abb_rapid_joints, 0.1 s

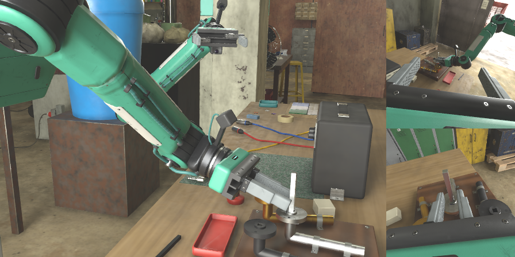R joints 93 4 -131 88 -164 71 -53, 734 13 106, 94 -1 -34, -1 -100 1, 23. L joints 1 41 34 117 -63 76 -42, 474 382 341, 49 -87 -7, -87 -49 4, 110. Torso joints 713. Camera 863 -650 407, -40 88 -26, 91 41 0
T_ROB_R: MoveAbsJ [93.0,3.7,-131.3,87.8,-164.0,71.0,-52.7], vmax, fine, tool0;
T_ROB_R: g_MoveTo 23.4;
T_ROB_L: MoveAbsJ [0.9,40.6,33.6,117.5,-62.6,75.9,-41.8], vmax, fine, tool0;
T_ROB_L: g_MoveTo 110.0;
Set_torso [712.5];

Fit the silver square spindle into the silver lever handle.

T_ROB_R: MoveAbsJ [93.0,3.7,-131.3,87.9,-163.9,71.0,-52.7], vmax, fine, tool0;
T_ROB_R: g_MoveTo 32.0;
